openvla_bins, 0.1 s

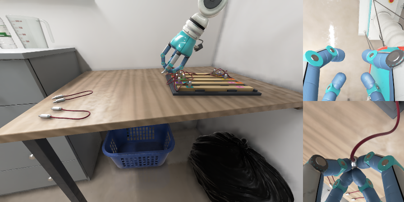R 59 -125 414, -46 62 64, -22 62 -76, 1, tips 0 -11 120, 14 0 121, 0 3 115, -5 0 116. L -310 -87 -60, 4 94 33, 51 -30 80, 34, tips 0 24 123, 24 0 123, 0 -24 123, -24 0 123. Base. Head -14 29. Camera 204, 0 -88 -48

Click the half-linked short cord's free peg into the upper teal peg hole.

143 122 131 153 124 96 0 128 128 128 128 128 128 128 128 128 128 128 128 128 128 128 128 128 128 70 128 128 128 128 128 128 128 128 128 128 128 128 128 128 128 128 128
